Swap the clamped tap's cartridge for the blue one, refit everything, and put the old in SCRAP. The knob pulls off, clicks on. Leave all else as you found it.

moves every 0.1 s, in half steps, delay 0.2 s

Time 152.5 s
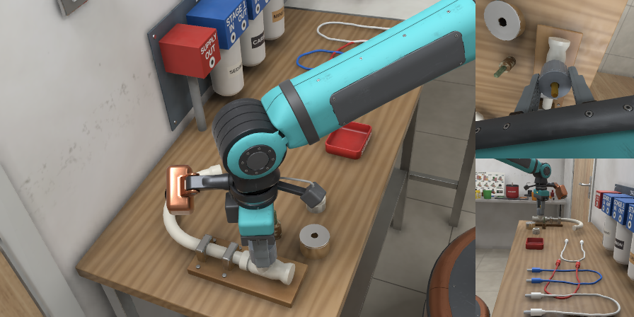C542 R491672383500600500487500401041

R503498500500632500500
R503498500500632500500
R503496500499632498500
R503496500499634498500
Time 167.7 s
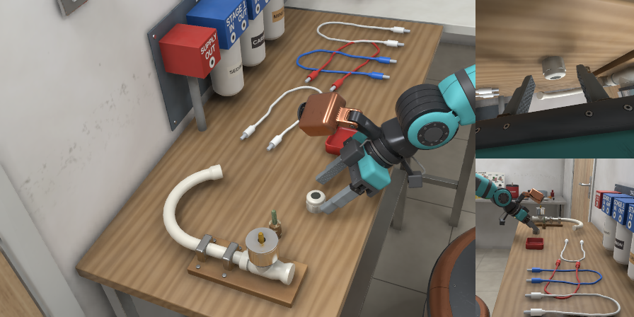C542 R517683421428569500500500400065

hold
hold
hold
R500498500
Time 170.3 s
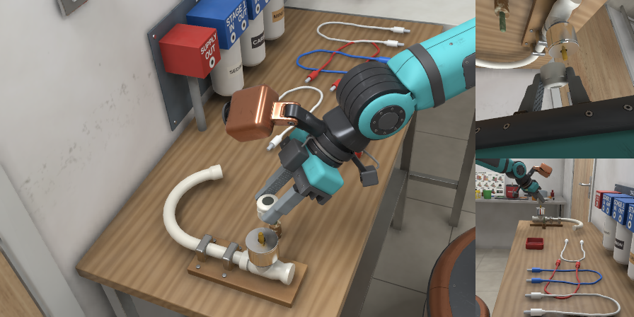C542 R492653387430570484522500402034

R502512496
hold
hold
hold
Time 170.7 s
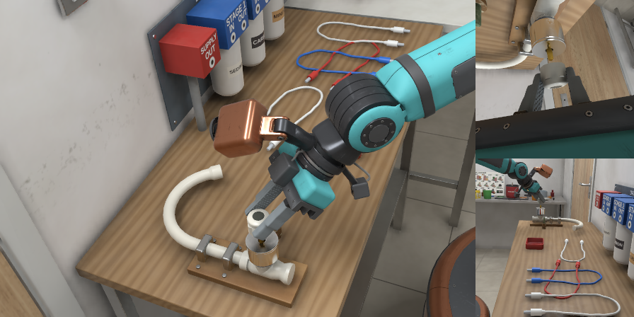C542 R489655382430570483524500403034

hold
hold
hold
R504496502
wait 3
R501506502
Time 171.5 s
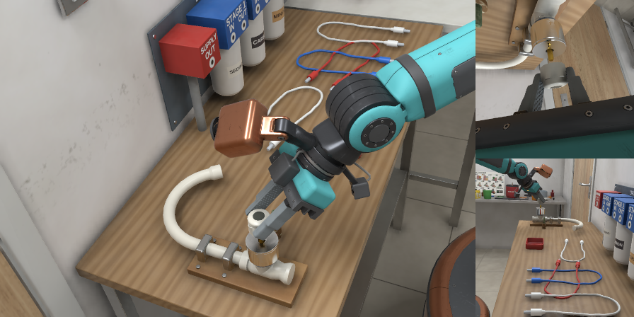C542 R489655382430570483524500403034

R501516502
R503520500
R503516500
R503508500
hold
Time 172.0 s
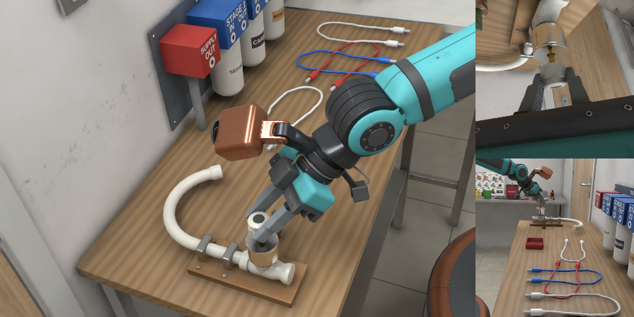C542 R489657383430570483524500403034

hold
hold
R503506500
R503516500
R503522500
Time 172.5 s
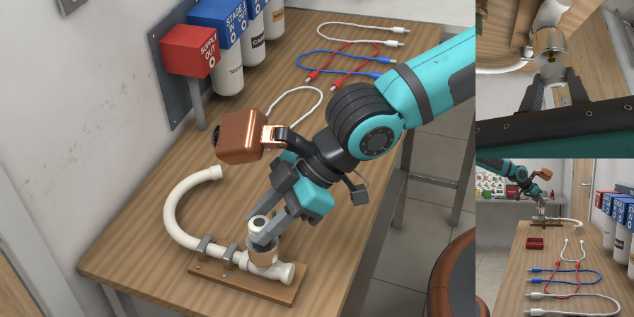C542 R489659383430570483524500403034

R503522500
R503522500
R503528500
R503530500
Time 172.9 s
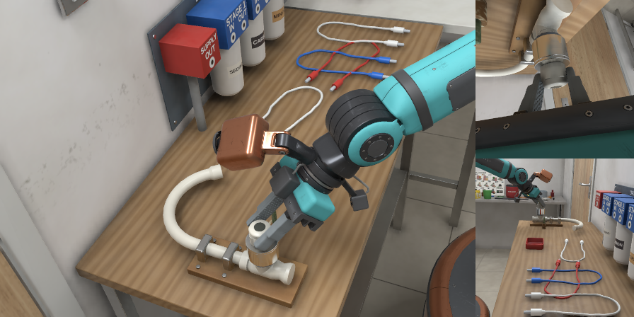C542 R489661382430569482524500403034

hold
hold
R503520500
R504510502
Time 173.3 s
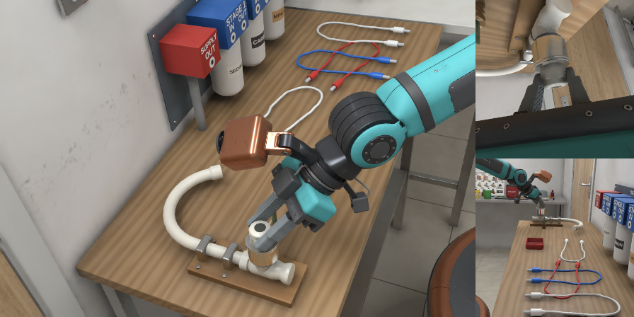C542 R489662382429568482525500403034

R504502502
R504496502502500496500
R504494502
hold
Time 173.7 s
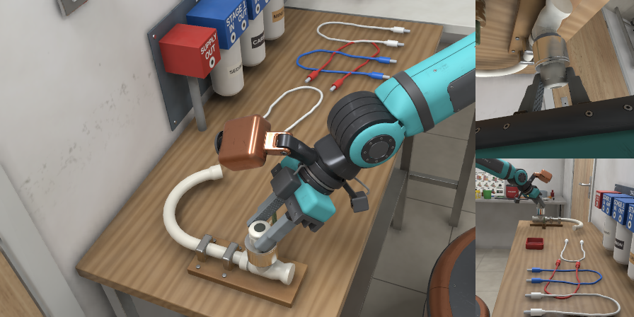C542 R489662382429568482524500403034

hold
R504494502502500499516
hold
hold
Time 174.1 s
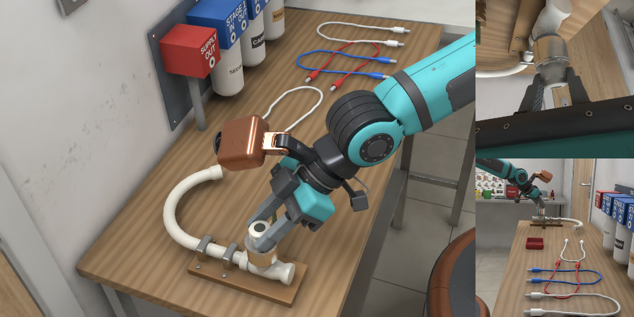C542 R489662382430569482525500403034

hold
R510490503
R525474506
R543462519500502500500
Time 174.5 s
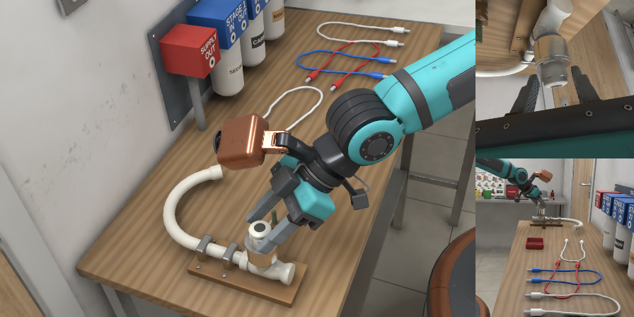C542 R489661383430570482525500403050

R554458539500506500500
R555474566500510500500
R548496590500516497500
R537528598500518497500
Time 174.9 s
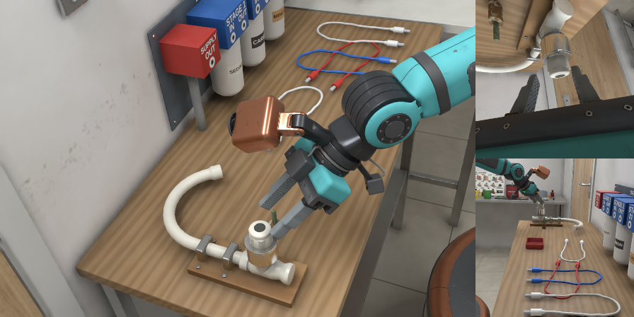C542 R496656387430570484523500403050

R528554590500518497500
R518570565502512499500
R511564537502508499500
R507544515
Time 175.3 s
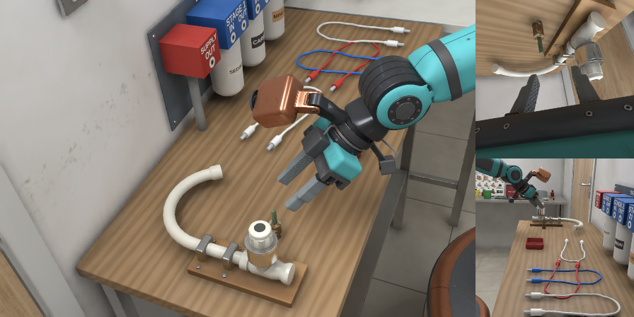C542 R502661403430571490513499401050

R504522505
hold
hold
R502498499
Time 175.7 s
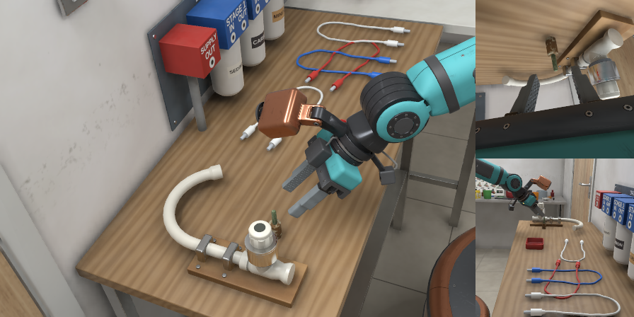C542 R503669406430571492511500401050

hold
hold
hold
R500498497
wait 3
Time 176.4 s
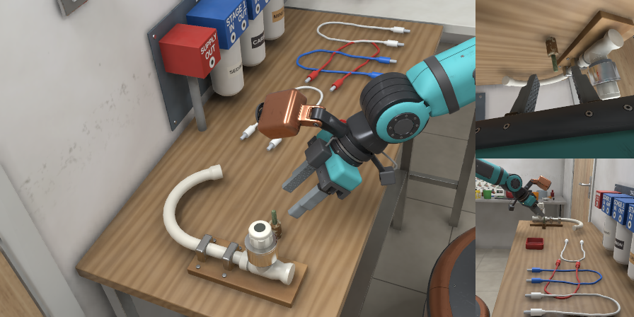C542 R503669406430571492511500401050

R490510497
R478522497
R466534496
R465536497
R469532496
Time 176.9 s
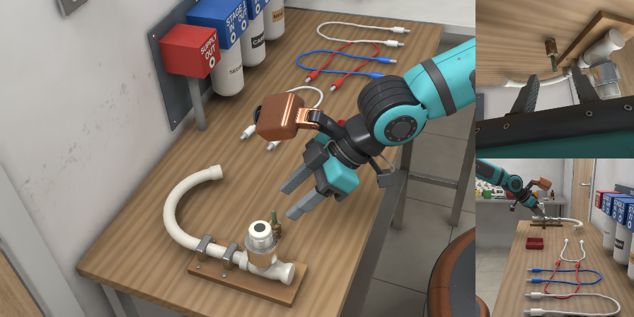C542 R501671406430571492511500401050

R475526497
R485514497
hold
hold
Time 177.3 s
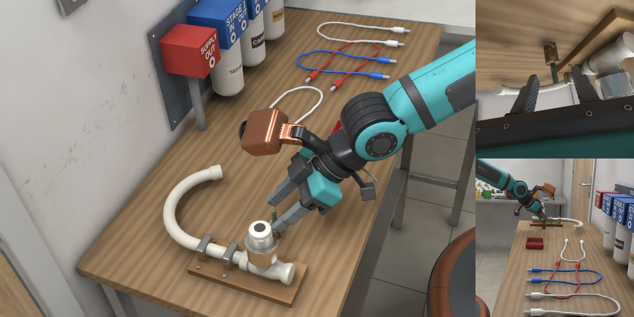C542 R495677405430571492511500401050

R503498500
hold
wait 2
R502498499500500500460
R502498499500500500460
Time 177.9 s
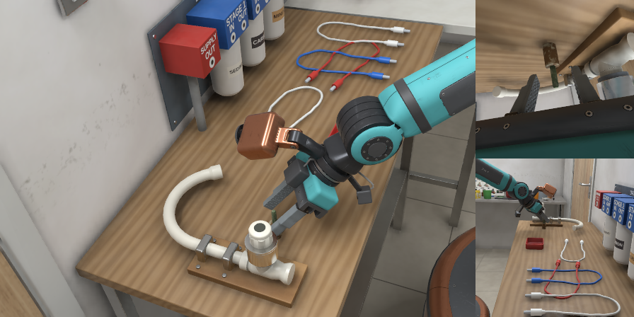C542 R494678405430571492511500401050

R502498499500500500460
R503496500500500500473
hold
hold
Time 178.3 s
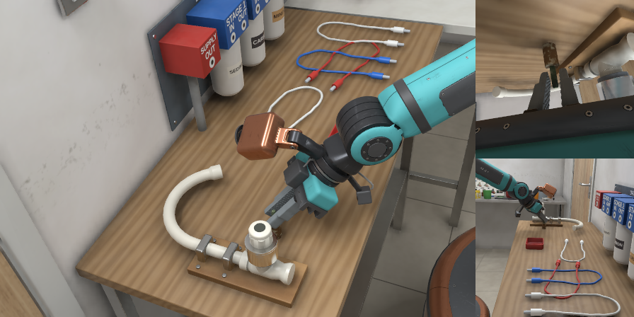C542 R494678405430571492511500401007

R503484500
R505458503
R516438520501504502500
R534432547500512503500
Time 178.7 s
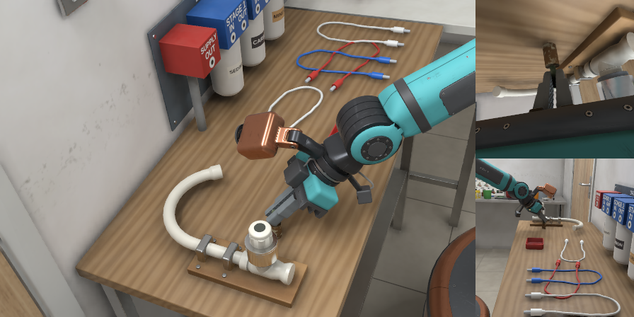C542 R494678405430571492511500401006

R554446577500520500500
R569464601500524500500
R578478614500528500500
R583484621501530502500
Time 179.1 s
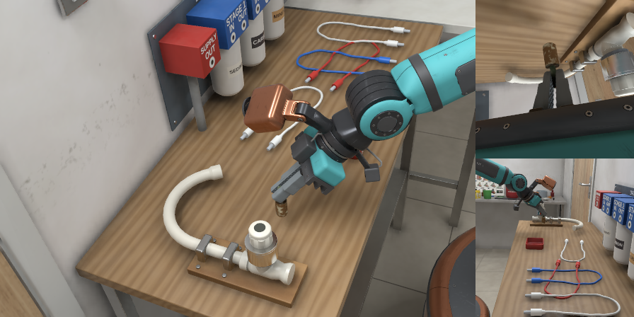C542 R499667412429571496505500400006

R584486622502530499500
R584484622502530499500
R586484621502530499500
R587484623502530499500
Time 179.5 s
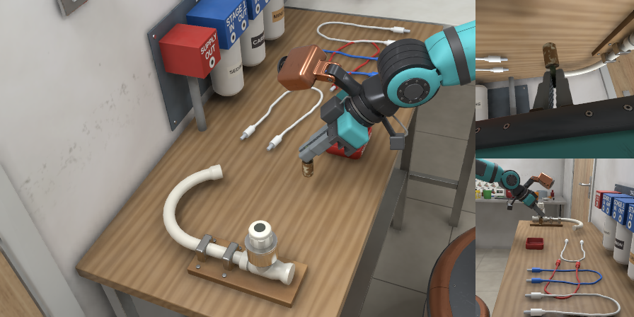C542 R513664432429571507489499401006

R583492618503530500500
R576504609502528499500
R559522584502522499500
R537536553502514499500
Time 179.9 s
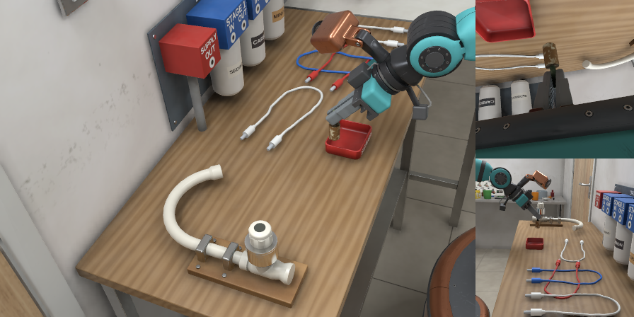C542 R527662453432571519472499404006

R517538525
R506526508
hold
hold
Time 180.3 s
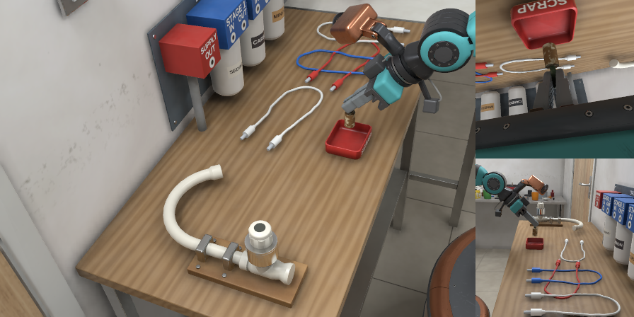C542 R535667464435571527462500408006

hold
R501512494
R501526492
R501536492
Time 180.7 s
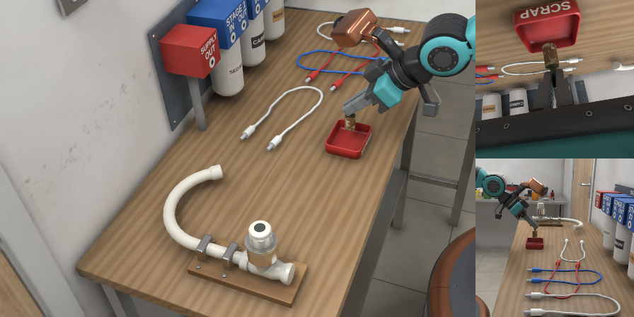C542 R535668465435571527462500408006

R501536494
R502532499
R502526499
hold
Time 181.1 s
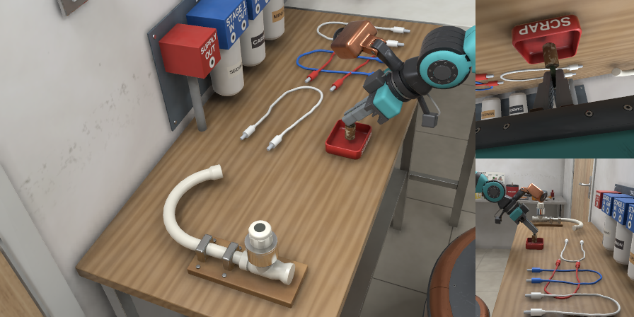C542 R535674463435571527462500408006

hold
hold
R502498499500500500540
R502498499500500500540
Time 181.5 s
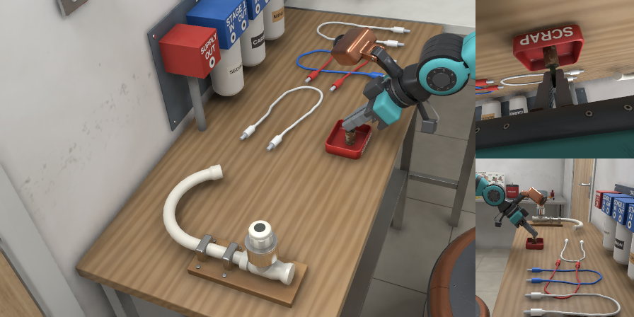C542 R536677463435571527462500408006

R502498499500500500540
R500498500500500500540
R500498500500500500540
R500498500500500500537
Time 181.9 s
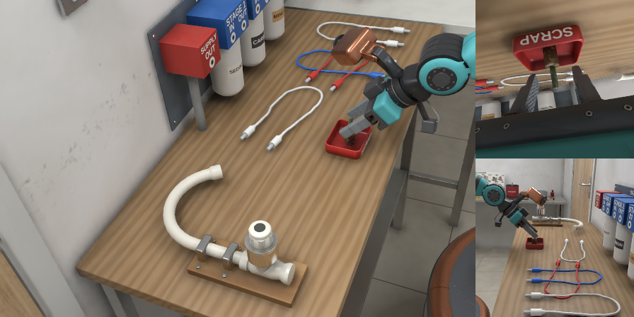C542 R536677463435571527462500408063

hold
hold
R504496499
R518482494
R536462484
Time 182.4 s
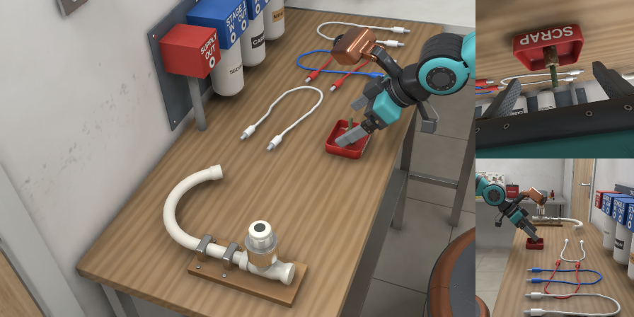C542 R535677464435571527462500408110

R555440477
R565428472499500498500
R569422471
R569426471
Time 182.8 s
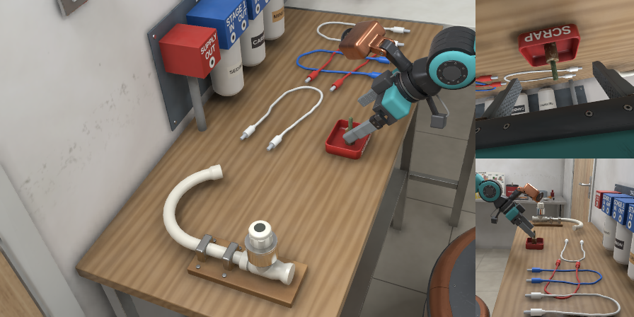C542 R540672462435571527462500408110

R558438477
R543454484
R523474490
R509490495500500497500
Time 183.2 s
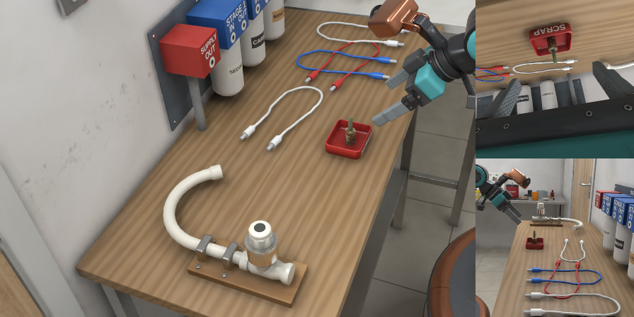C542 R552659457435571526462499408110

hold
hold
hold
hold
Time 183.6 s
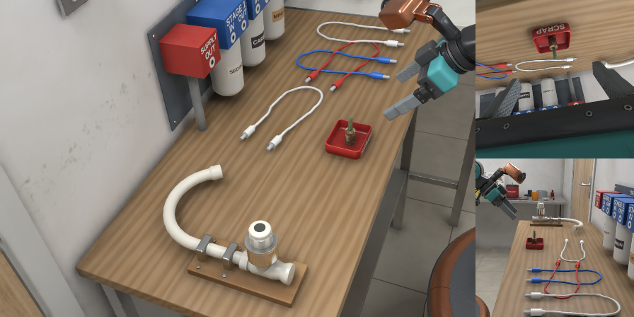C542 R555656455436572526462500408110

hold
hold
R497500500
hold
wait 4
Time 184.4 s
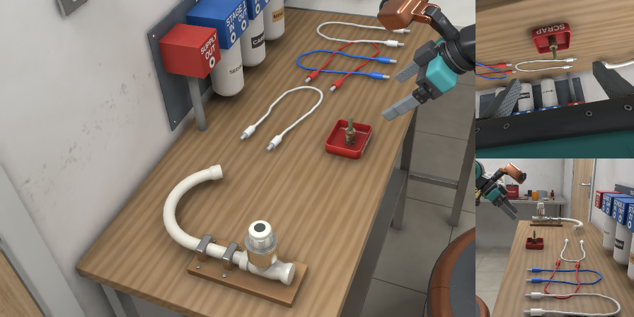C542 R555656455436572526462500408110

hold
hold
hold
hold
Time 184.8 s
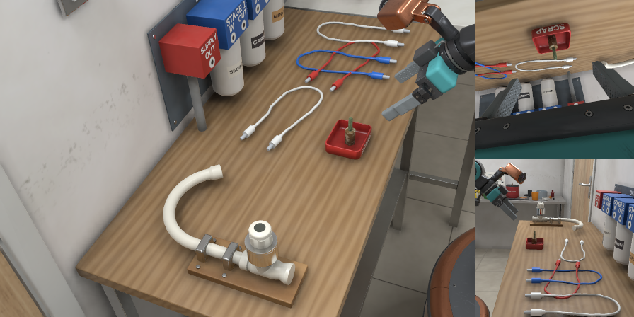C542 R555656455436572526462500408110

hold
hold
hold
hold
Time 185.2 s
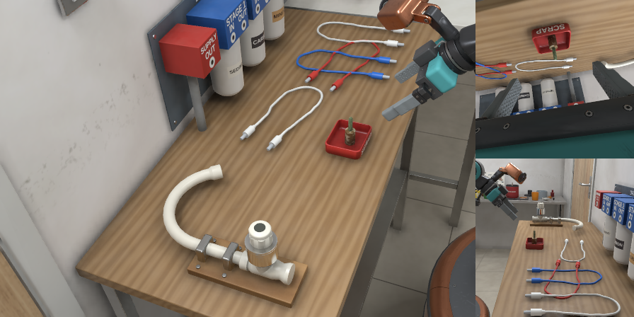C542 R555656455436572526462500408110

done
